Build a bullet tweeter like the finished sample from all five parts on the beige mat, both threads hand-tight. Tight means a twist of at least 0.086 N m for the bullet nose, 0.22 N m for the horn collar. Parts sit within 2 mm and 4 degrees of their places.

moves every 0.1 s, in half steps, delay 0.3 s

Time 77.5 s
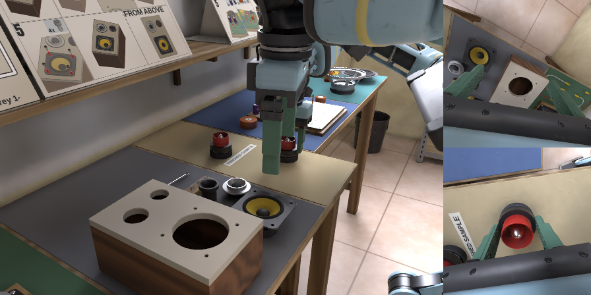C526 R544613473501600500588499453060e599542526 L520559363500600500468500405110e568512303

R500500500500398500500
R500500500500398500500
R500500500500398500500e502510506
R498500501500398500500
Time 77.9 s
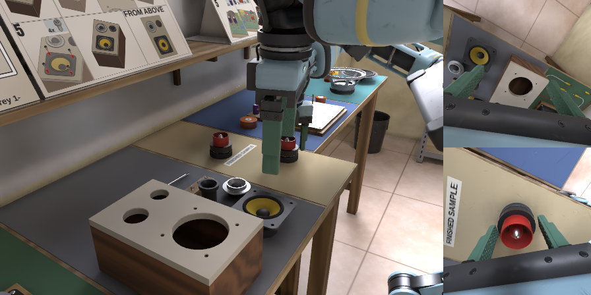C526 R544613473501600500599499513070e598544526 L520559363500600500468500405110e568512303

R500498500500398500500
R500500500500398500500
R500500500498398501500e501512504
R500500500500396500500
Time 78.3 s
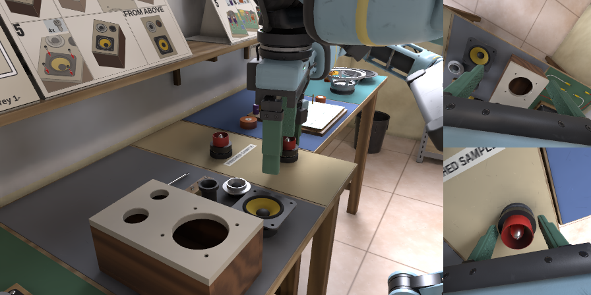C526 R544613473501600500561499579070e598547527 L520559363500600500468500405110e568512303

R500500500500396500500
R500500500500398500500e499510503
R501500502500398500500
R500500500500398500500
